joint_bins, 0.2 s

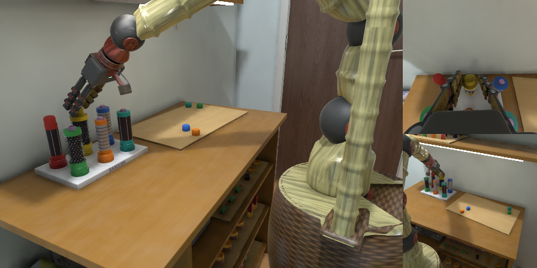R joints -35 -7 47 77 -41 26 54, 670 347 174, 70 14 -70, 20 -98 1, 44. Torso joints 20. Camera -101 790 390, 57 -74 -36, -80 -60 -1

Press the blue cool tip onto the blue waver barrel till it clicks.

127 112 130 141 128 129 129 95 128
